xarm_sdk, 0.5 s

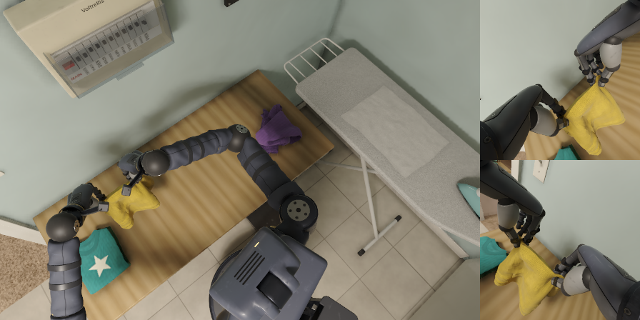R 579 -60 268, 4 18 -98, 100 0 4, 2, tips 17 35 125, 23 51 126, 5 53 126, -13 47 122, -28 49 109. L 615 50 268, -7 -16 -98, -81 59 -3, 2, tips 17 -33 125, 21 -50 126, 8 -50 126, -12 -47 121, -28 -49 109. Base. Camera 100 41 1266, 21 -32 -92, -84 -55 0
right.set_servo_cartesian([579.3, -60.3, 268.1, 177.9, -10.1, 90.3])
right.set_gripper_position(19)
right.move_thumb(17.1, 34.8, 124.8)
right.move_index(22.7, 51.3, 126.0)
right.move_middle(4.8, 52.6, 125.6)
right.move_ring(-12.8, 46.7, 121.5)
right.move_little(-27.9, 49.2, 109.5)
left.set_servo_cartesian([614.7, 50.2, 267.9, -178.0, -10.0, -126.4])
left.set_gripper_position(20)
left.move_thumb(16.6, -33.0, 125.2)
left.move_index(20.8, -50.5, 125.7)
left.move_middle(8.4, -49.9, 126.3)
left.move_ring(-12.3, -46.9, 121.5)
left.move_little(-28.0, -49.3, 109.5)
base.move(0.0, 0.0, 0.0)

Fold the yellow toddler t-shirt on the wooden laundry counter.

right.set_servo_cartesian([588.0, -45.0, 270.5, 174.4, -8.8, 90.9])
right.set_gripper_position(0)
right.move_thumb(19.8, 69.6, 108.2)
right.move_index(18.4, 29.4, 115.4)
right.move_middle(4.6, 43.1, 120.7)
right.move_ring(-12.8, 47.4, 121.8)
right.move_little(-27.5, 49.4, 109.4)
left.set_servo_cartesian([623.9, 65.7, 269.2, -174.6, -8.8, -126.9])
left.set_gripper_position(0)
left.move_thumb(19.5, -71.0, 107.9)
left.move_index(18.7, -29.4, 116.0)
left.move_middle(4.6, -38.6, 119.6)
left.move_ring(-12.2, -47.7, 121.6)
left.move_little(-27.9, -49.2, 109.5)
base.move(-0.2, 0.0, 0.0)
